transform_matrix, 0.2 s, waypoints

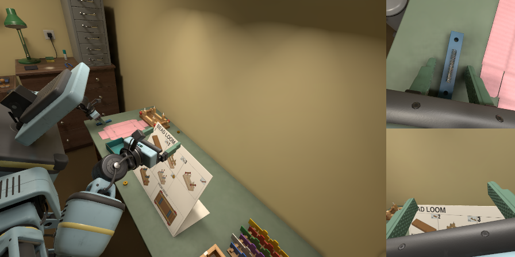R 505 -313 383, 94 35 -7, 35 -94 -3, 110. L 470 481 16, 50 8 -86, 15 -99 -1, 45. Base. Camera 247 -760 770, 55 63 -55, 80 -59 11
right matrix: 0.077 0.345 0.935 0.505 -0.008 -0.938 0.347 -0.313 0.997 -0.034 -0.069 0.383; gripper: 0.110
left matrix: 0.856 0.146 0.496 0.470 0.122 -0.989 0.081 0.481 0.502 -0.009 -0.865 0.016; gripper: 0.045
base: 0.000 0.000 0.000

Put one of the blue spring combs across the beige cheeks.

left matrix: 0.856 0.147 0.496 0.469 0.122 -0.989 0.081 0.481 0.503 -0.009 -0.864 0.016; gripper: 0.009
